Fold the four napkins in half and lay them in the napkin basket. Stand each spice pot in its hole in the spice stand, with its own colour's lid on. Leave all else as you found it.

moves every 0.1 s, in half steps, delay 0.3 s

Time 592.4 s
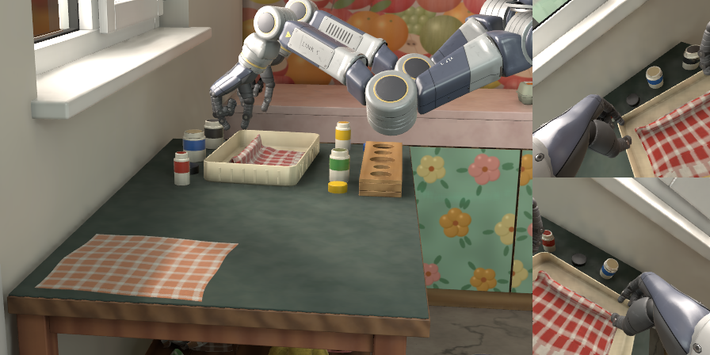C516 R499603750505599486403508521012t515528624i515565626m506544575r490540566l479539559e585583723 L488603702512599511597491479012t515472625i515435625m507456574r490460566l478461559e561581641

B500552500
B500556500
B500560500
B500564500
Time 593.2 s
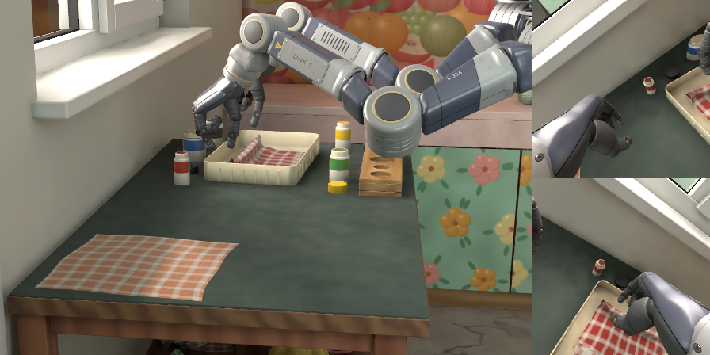C516 R493603705505599486403508521012t515528624i515565626m506544575r490540566l479539559e579583678 L482603656512599511597491479012t515472625i515435625m507456574r490460566l478461559e556581596

B500570500
B500569500
B500567500
L504498502499500502500 B500565500
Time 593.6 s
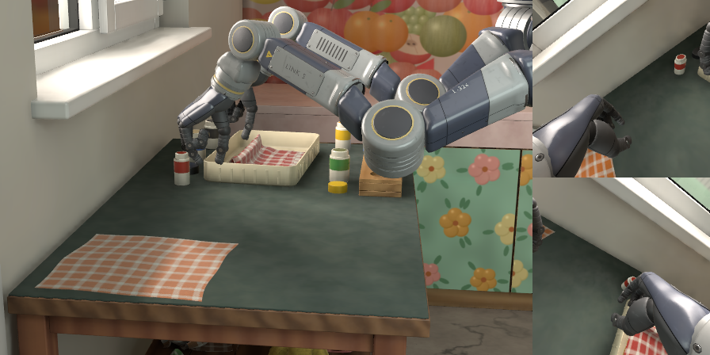C516 R489603675505599486403508521012t515528624i515565626m506544575r490540566l479539559e575583648 L478603626512599511597491479012t515472625i515435625m507456574r490460566l478461559e552581566

B500563500
B500560500
B500556500
B500552500
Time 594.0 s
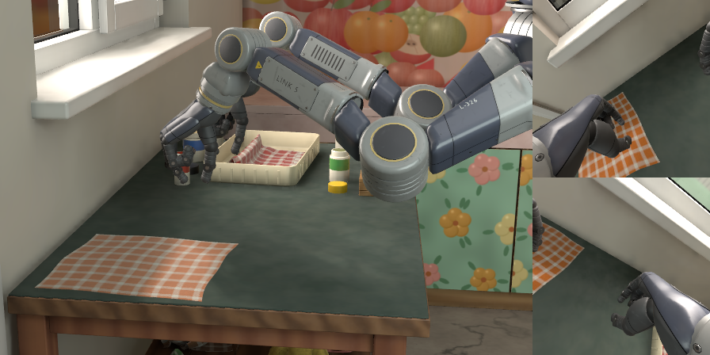C516 R485603645505599486403508521012t515528624i515565626m506544575r490540566l479539559e571583618 L474603596511599511597491479012t515472625i515435625m507456574r490460566l478461559e548581536

B500548500
B500542500
B500537500
B500531500
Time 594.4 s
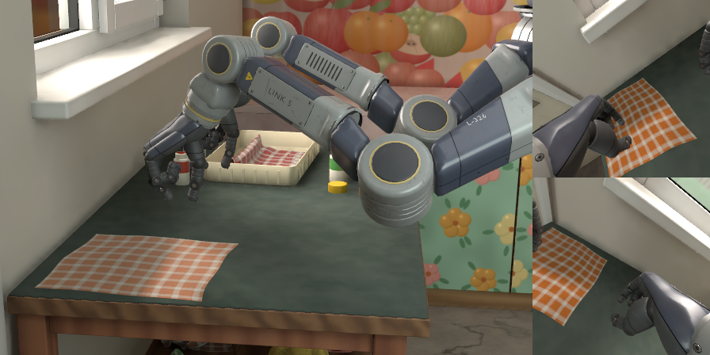C516 R482603619505599487403508521012t515528624i515565626m506544575r490540566l479539559e568583593 L471603570511599511597492479012t515472625i515435625m507456574r490460566l478461559e545581510

B500525500
B500519500
B500513500
hold
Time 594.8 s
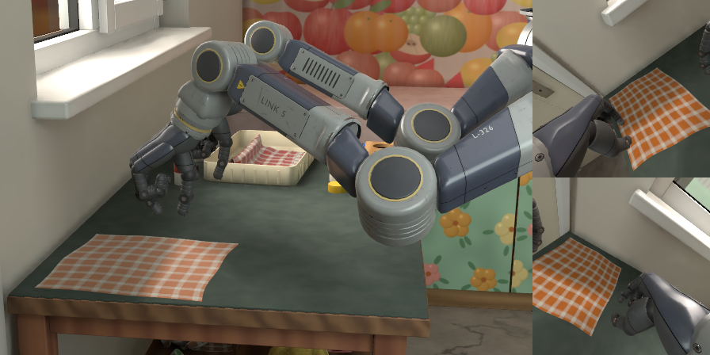C516 R479603603505599487403508521012t515528624i515565626m506544575r490540566l479539559e565583576 L469603554511599511597492479012t515472625i515435625m507456574r490460566l478461559e542581494

hold
L502498505500500500500
hold
hold
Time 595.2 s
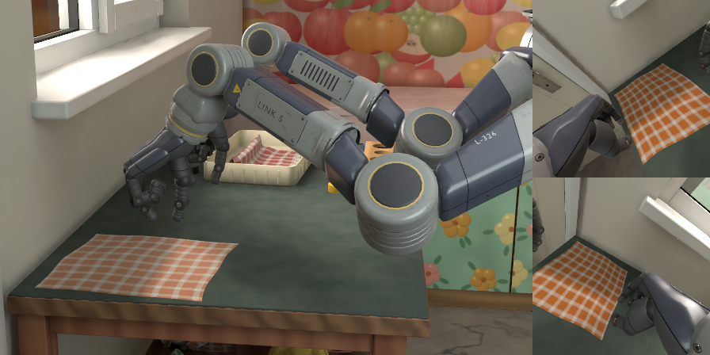C516 R479602597505599487403508521012t515528624i515565626m506544575r490540566l479539559e565583570 L468603548511599511597492479012t515472625i515435625m507456574r490460566l478461559e542581488

hold
hold
hold
R494504503t500499500i500502500 L494504503t500502500i500498500
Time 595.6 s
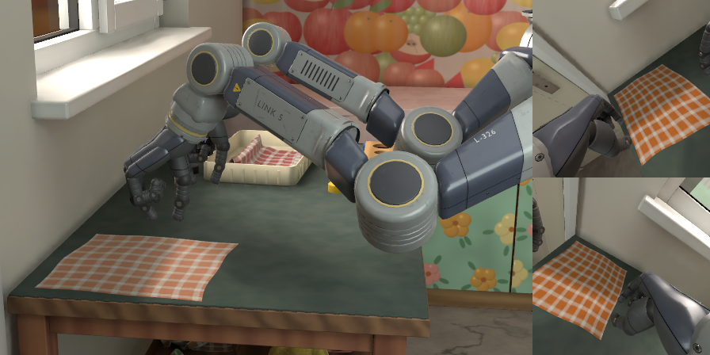C516 R479603597505599486403508521012t515528624i515565626m506544575r490540566l479539559e565583571 L468603549511599511597491479012t515472625i515435625m507456574r490460566l478461559e542581488

R484512505499500502500t500490500i500510500 L485512503501500503500t500510500i500490500
R476520508500498504500t500483500i500517500 L478518504500498504500t500517500i500483500
R470526509 L474524507500498504500
R470528509500500504500 L473526508500500504500
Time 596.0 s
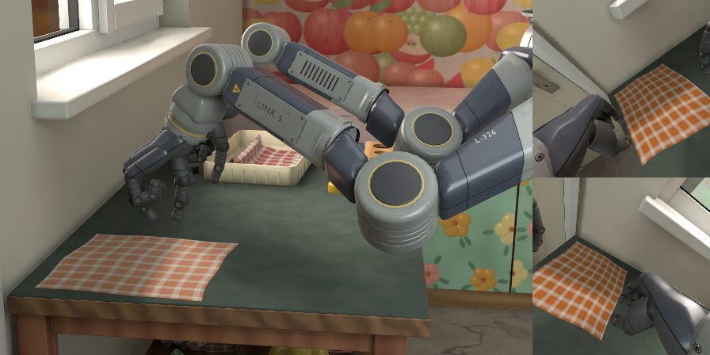C516 R478603597505599486403508521012t515528624i515566626m506544575r490540566l479539559e564583571 L467603548511599511597491479012t515472625i515435625m507456574r490460566l478461559e541581488

R472528510500500504500 L474528507502500505500
R476532508500498504500 L475530505502498505500
R476532508500498504500 L477532506502498505500
R477534506500500504500 L478534507500500504500
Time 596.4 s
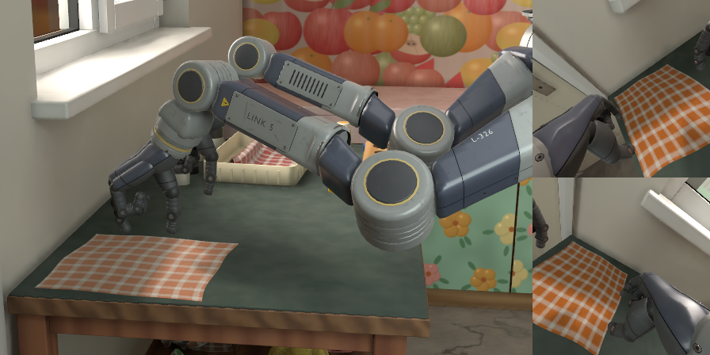C516 R471608599502599486402505520036t515512624i515582626m506544575r490540566l479539559e563584575 L461608550508599512598494480036t515488625i515418625m506456574r490460566l478461559e541581491

R478534507500500504500 L478534507500500504500
R481536506500500504500 L481534506
R484536505 L485536503
R489534503 L489534503501500503500
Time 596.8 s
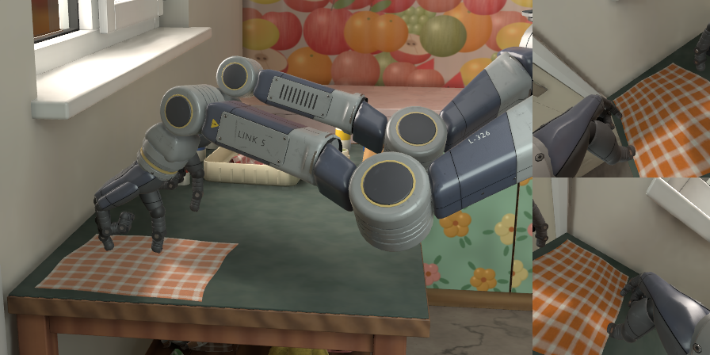C516 R465616601500599487402503520037t515511624i515582626m506544575r490540566l479539559e561585579 L455616551505599512598497480037t515489624i515418625m506456574r490460566l478461559e541582495

R495530502502500501500 L495530502
R499522502 L499522502
R502512501 L502514501
hold
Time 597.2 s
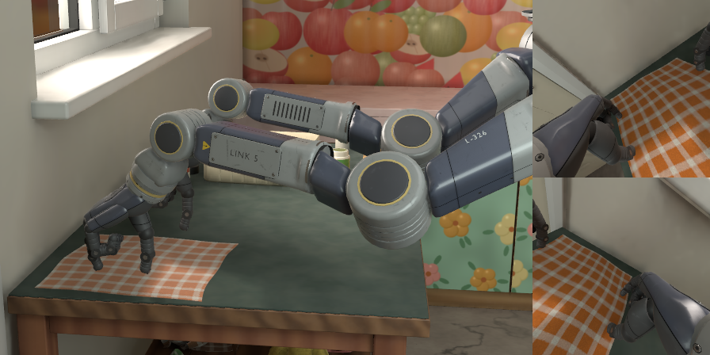C516 R461624602498599486402501519037t515511624i515582626m506544575r490540566l479539559e561587582 L451624552504599513598499480037t515489624i515418625m506456574r490460566l478461559e541583498

R503500499
hold
L503498499
hold
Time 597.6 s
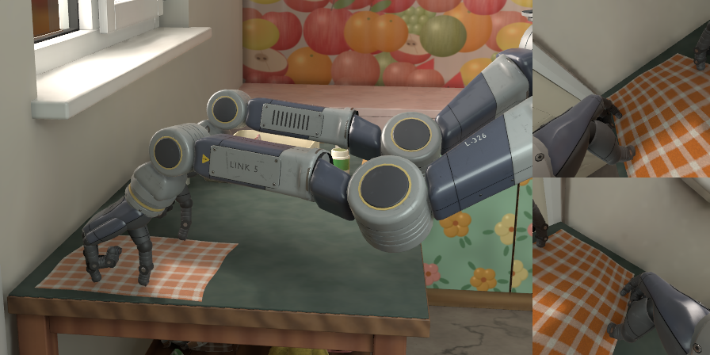C516 R460628602498599487402501519037t515511624i515582626m506544575r490540566l479539559e561588583 L450628552503599513598499480037t515489624i515418625m506456574r490460566l478461559e542585499

R504502502 L503500499
R504504502499500502500 L503502499499498502500
R503504499 L503504499
R503504499 L504504502
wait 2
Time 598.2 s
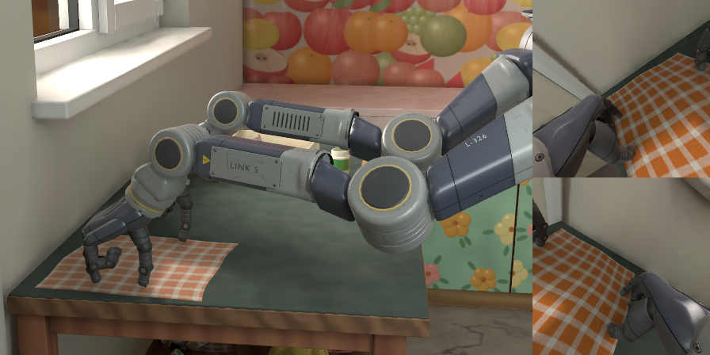C516 R460628602498599487402500520037t515511624i515582626m506544575r490540566l479539559e561588583 L450628552503599513598500481037t515489624i515418625m506456574r490460566l478461559e542585499

L503500499
hold
hold
R503502499
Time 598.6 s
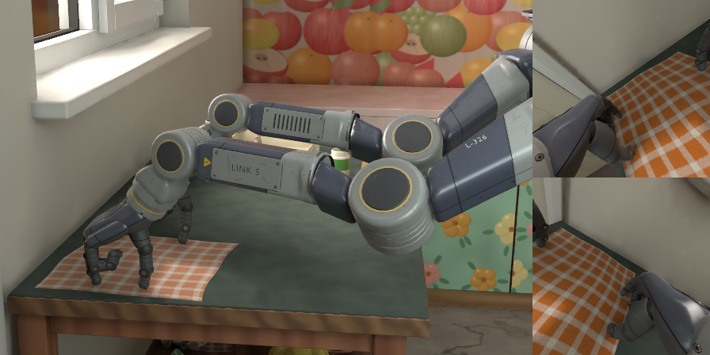C516 R460629602497599487402500519037t515511624i515582626m506544575r490540566l479539559e562589583 L450629552502599513598500481037t515489624i515418625m506456574r490460566l478461559e542585499

R503506499 L504502502
R503508499 L504504502
R503510499i499501499
L502506501
hold
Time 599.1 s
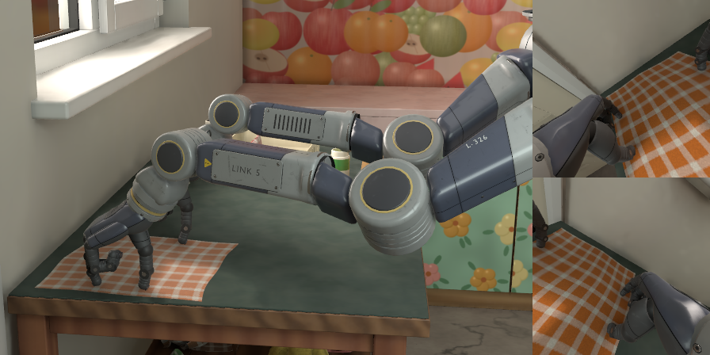C516 R460629602497599487402500520037t515511624i515582626m506544575r490540566l479539559e562589583 L451629552502599513598500481037t515489624i515418625m506456574r490460566l478461559e542585499

R503510499 Lt501500500
Ri501500501 L503508499
hold
hold
L502508501i500499500
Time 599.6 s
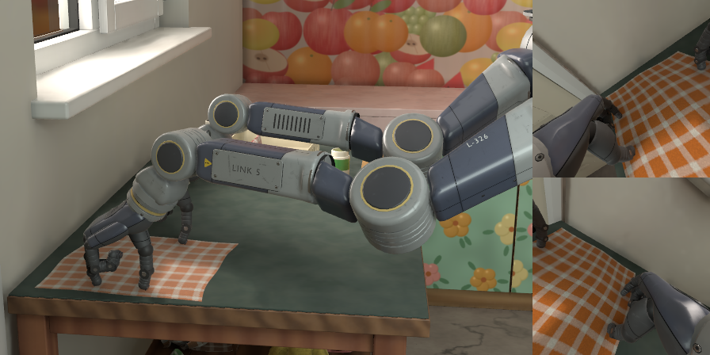C516 R460629602498599487402500520038t515511624i514583625m506544575r490540566l479539559e561588583 L451629552502599513598500481037t515489624i515418625m506456574r490460566l478461559e542585500

Rt500501501 Lt501500500
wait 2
R503512499
Rt501500500i500499500
Rt501505500i500494500m500500499r500500499l500500499 Lt501495500i500504500
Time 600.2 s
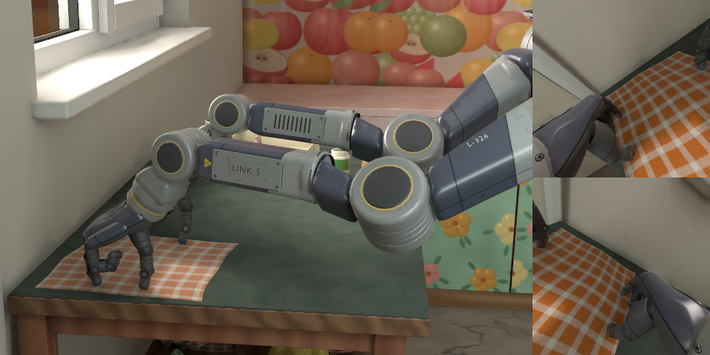C516 R460629602497599487402500520037t515511625i515583626m506544575r490540566l479539559e561589583 L450629552502599513598500481038t515490624i515418625m506456574r490460566l478461559e542585500

Rt501510499i501489499m500500497r500500497l500500497 Li500505500
Rt501512499i501488499l501500497
Rt501513499i501489499m500500497r500500497 Li500505500
Rt501514499i500492499m500500497r500500497l501501498 Li500505500
Rt501515498i500494499m500500497l501500498 Lt500495500i500505500
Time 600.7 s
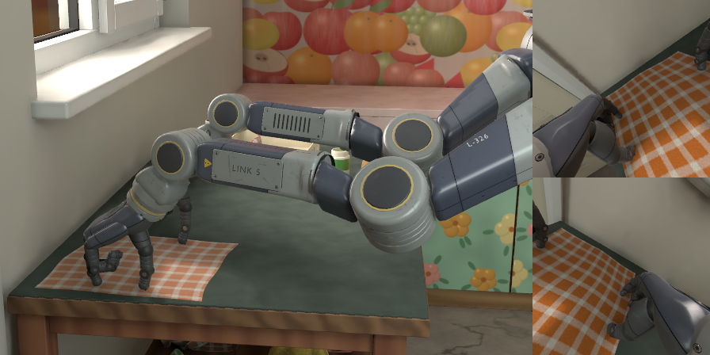C516 R460629602498599487402500520036t515511625i515580626m506544574r490540565l479539558e561588583 L450629552502599513598500481037t514489624i515419625m506456574r490460566l478461559e542585500

Rt501515498i500495499m500500497r500500497l500500498 Lt500499500i500505500
Rt501516498i500496499m500500497r500501497l500500498
Rt501515498i500496499m500500497l500500498 Lt501499500i500505500
Ri500497500m500500497r500501497l500501498 Li500505500
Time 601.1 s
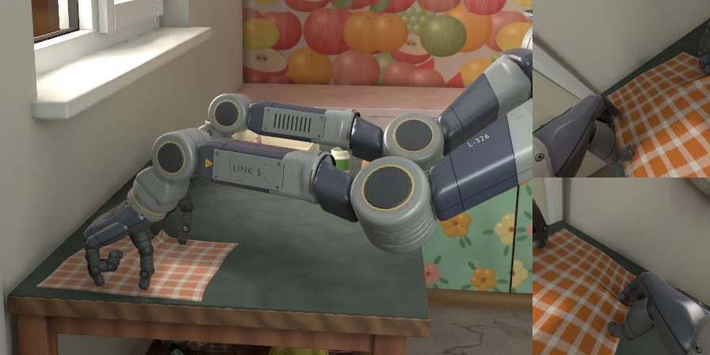C516 R461629602498599487402501519028t515513624i516568624m506544570r490540561l479540555e561588583 L451629552502599513598500481035t514489624i515422625m506456574r490460566l478461559e542585500

Rt501515498m500500497l500501498 Li501506500
Ri500498500m500500497r500501498
Rt500514499i500497500m500501498l500501499 Li501506499
Rr500501499l500501499 Lt501495500i501505499
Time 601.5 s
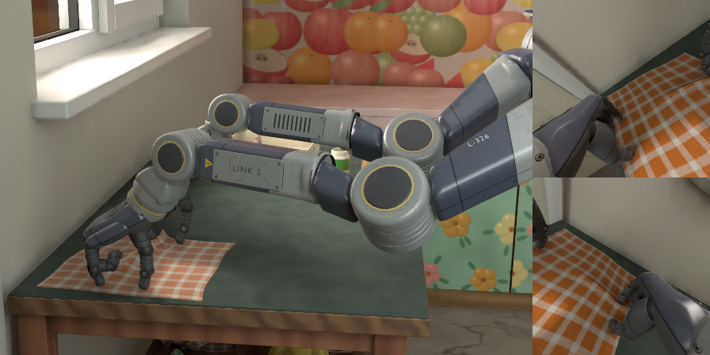C516 R461629602498599487402501519021t515518624i516563623m507544566r490541558l479540553e561588583 L450629552502599513598501481035t514490624i514423626m506456574r490460566l478461559e542585500

Rt500513498i500497499r500501499 Lt501490500i501509499m500500498r500500498l501500498
Rt501514498i501497499 Lt501487499i501510498m500500497r500500497
Ri501497499 Lt501487499m500500497l501499497
Ri500498500 Lt501486499i500507499m500500497r500500497
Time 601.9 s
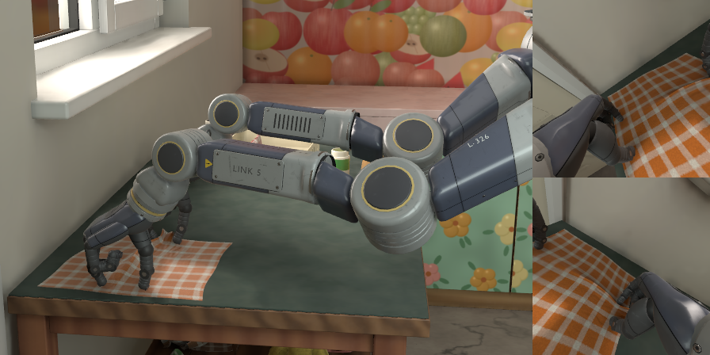C516 R461629601498599487402501519016t515522624i516561624m507545563r490542557l478541551e561588583 L451629552502599513598501481033t514489624i515427625m506456574r490460566l478461559e542585500

Rt501510498i500498500 Lt501487499i500504500m500500497r500500497l501500498
Rt500510498 Lt501488499i500504500m500500497l500500498
Ri500498500 Lt501488498i500504499m500500497r500500497l500500498
Rt500510498i500498500 Lt501488498i500504499m500500497l500500498
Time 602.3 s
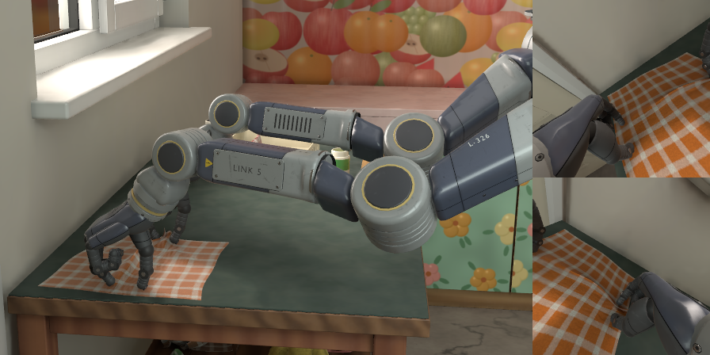C516 R461629601498599487402501519009t516527624i517558623m507545563r490543556l478542551e561588583 L451630552503599513598500481023t515484624i516437623m507456571r490460563l479460556e542585500

Rt500510498i500497500 Lt500489498i500504499m500500497r500499497l500499498
Rt500511498 Lt500491499m500500497l500499498
Lt500492499i500502500m500500497r500499498l500499498
Rt500511498i500497499 Lt500492499i500502500m500499498r500499498
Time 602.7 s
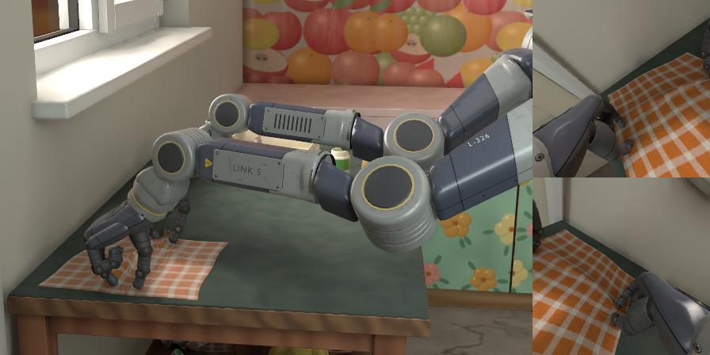C516 R461629601498599487402500519007t516528624i517557623m507545563r490543556l478542551e561588583 L451630552503599513598500481014t516478623i516442623m507456567r490460560l479460554e542585500

Lt500492499i500502500l500499499
Lt500492499i500503500r499499499
Rt500508498i500498500 Lt500492499r499498499
Rt500508498 Lt500492499i500503500
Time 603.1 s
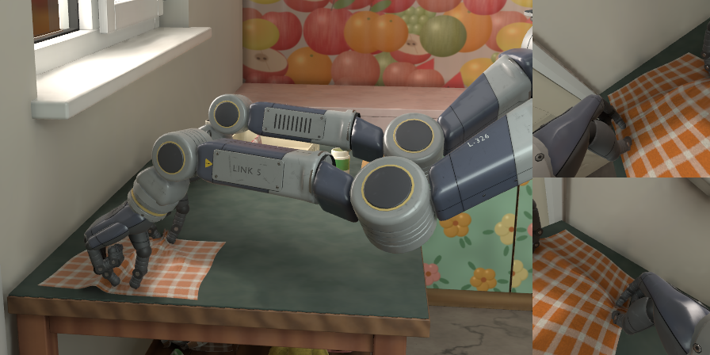C516 R461629601498599487402500519002t516532623i517554623m507545563r490543556l478542551e561589583 L451630552503599513598500481008t515474623i517445623m507456563r490459557l479459552e542585500

Ri500498500 Lt500492499i500503500
Rt500509498i500497499 Lt499503501i499495502m499501511r500502510l501503508
Li499497502
Li499498502
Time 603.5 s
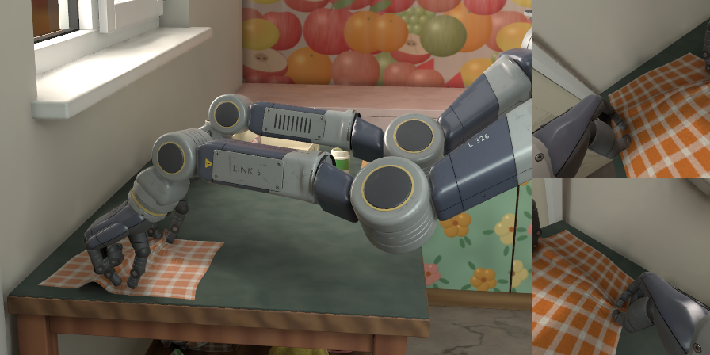C516 R461629601498599487402500519000t516534623i517553623m507545563r490543556l478542551e561589583 L451630552502599513598500481003t516470623i517447623m507455563r490457556l478458551e542585500

Ll500500503
R500500500t500508498 L502500501i500502501
Li500503500
Rt500507498 Li501504500
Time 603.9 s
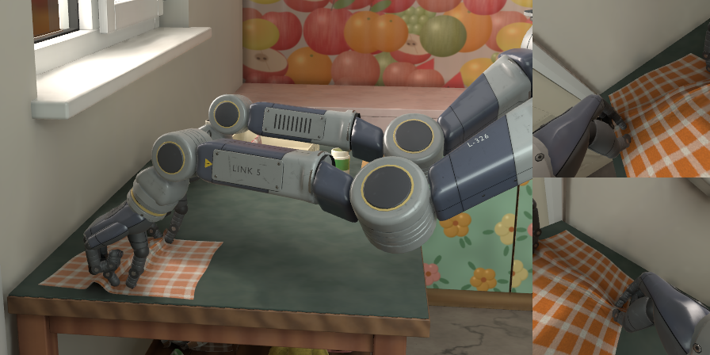C516 R461629602498599487402500520000t516535623i517552623m507545563r490543556l478542551e561589583 L451630552502599513598500481004t515470623i516446625m506457573r490459565l479461559e542585500

Ri500496499 Li501504499
hold
Rt500510497i501493498 L503500499t500497500i500501500
Rt501513495i502490496 L503494499t501492499i501505498m500500499r500500499l501500499
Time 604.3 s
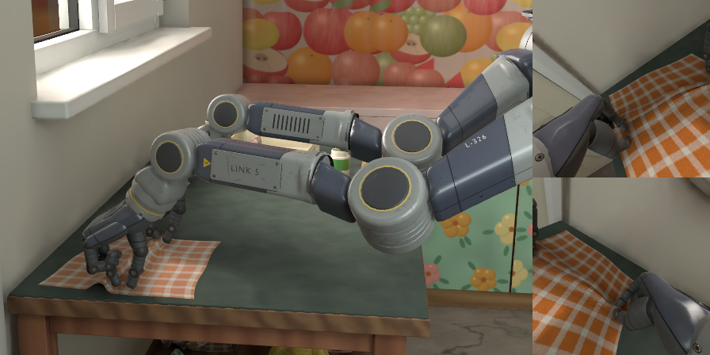C516 R460629602498599487402500519000t516537623i517553623m507545563r490543556l478542551e561589583 L450629553502599513598500481004t515472624i517449625m506456574r490459566l478461560e542585500

Rt501514495i502489496 L503488499t500499501i499498501r500501500
L502484501t500496501i500501500m500500501l501500500
L502484501t500497501
R504500502t501515495i502489495 L502484501t500494500
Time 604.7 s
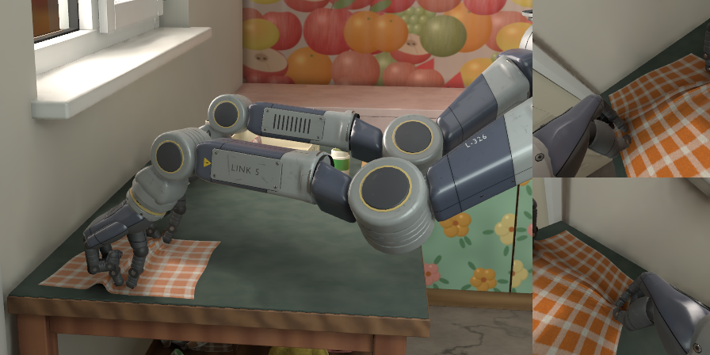C516 R460629601497599487402500519000t516538623i517552623m507545563r490543556l478542551e562589583 L451629552503599513598500481000t515469624i517452625m506456574r490459566l479461560e542585499

L502486501t500493500i500497501
Lt500493500
Lt500493500i499498501
R502500501 L503498499t500493497i500506498m500500499l500500499
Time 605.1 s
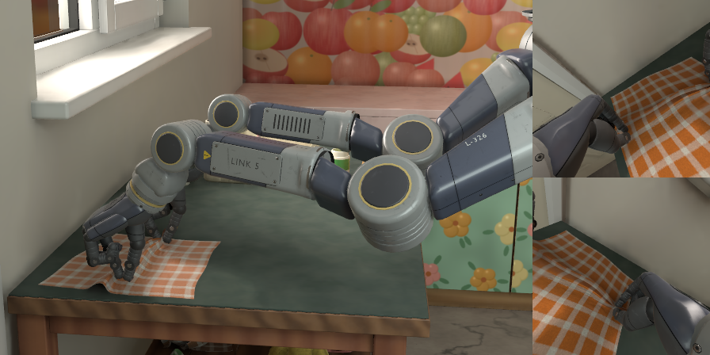C516 R460629602497599487402500520000t516538623i517552624m507545563r490543556l478542551e562589583 L450626552502599513598500481000t515465625i517453624m506456575r490460566l479461560e542584499

Lt501491496i501511496m501500497r500500497l500500498
Lt501497498i501505499l500500497
Li501504499m500500497r500500497
R502498501 Lt501498499i501502499
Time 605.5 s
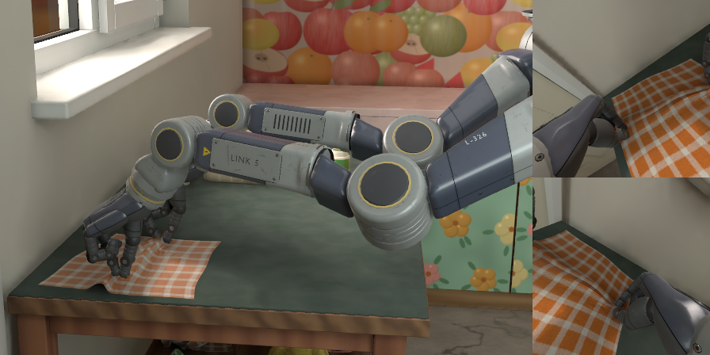C516 R460629602498599487402500519000t516538624i517553624m507545563r490543556l478542551e562589583 L450625552502599513598500481000t515460625i517448626m506456575r490460566l479461559e541584499

R502496501 L502498501t500507500i499490502m499500500r500500501l501500500
R502492501i501488495 L502496501t500520500i498475502m500500502r500500502l500500502
R500488500 L501492503t500525500i498470500m500500503l500500503
R500486500i502488495 L499490502r500500502l500500502
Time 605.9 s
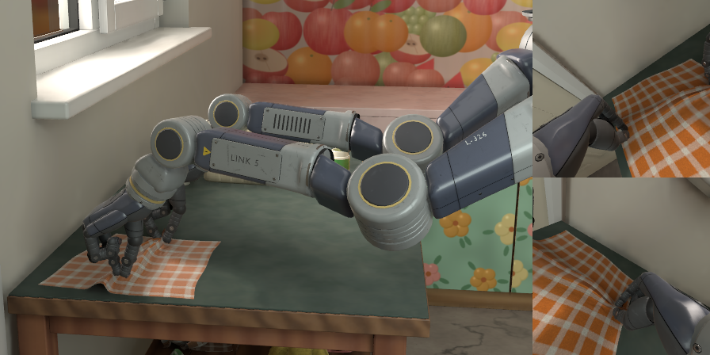C516 R460629602498599487402500519000t516538624i517553624m507545563r490543556l478542551e562589583 L450625552502599513598500481000t515462625i517450625m506456571r490460563l479461557e541584499

R502486501 L500492500
R502486501 L500492500m500500501r500499501
R500486500 L500490500
R500488500 L502490501t500501500
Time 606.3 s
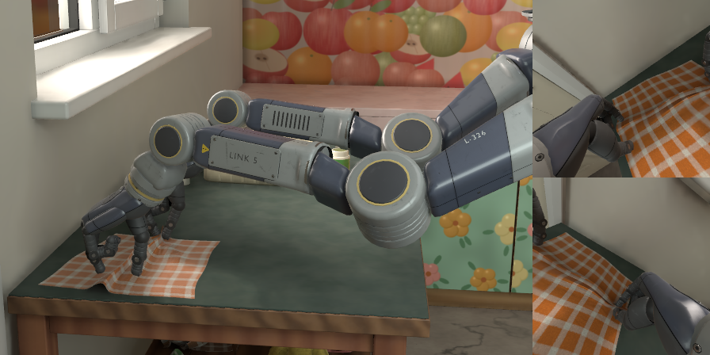C516 R460627602498599487402500519000t515538624i517553624m507545563r490543556l478542551e561588583 L450624553502599513598500481029t515484625i515423626m506456573r490460565l479461559e541583500

R502488501 L502494501
R502490501 L500494500
R502492501
L502496501
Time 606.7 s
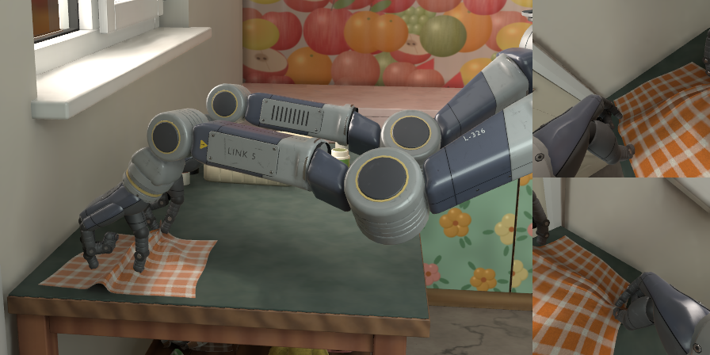C516 R460625602498599487402500519000t515538624i517553624m507545563r490543556l478542551e561587583 L449623553502599513598500481035t515488624i515419625m506456574r490460566l479461559e541582500

L504498502
hold
hold
L502506501
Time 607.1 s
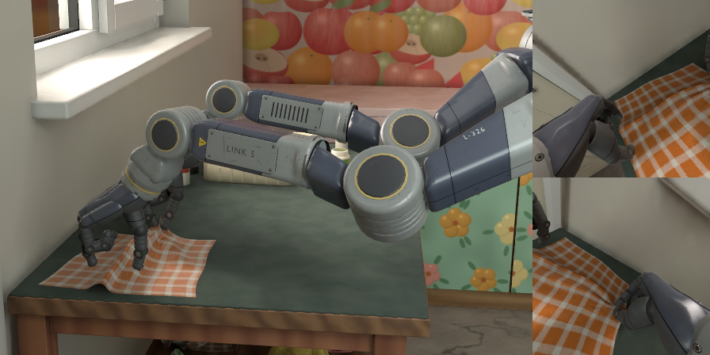C516 R460624602498599487402500519000t515538624i517553624m507545563r490543556l478542551e560586583 L449622553502599513598500481035t515488624i515419625m506456574r490460566l479461559e540582500

L500512504
L502516505
L502514505
L504516502
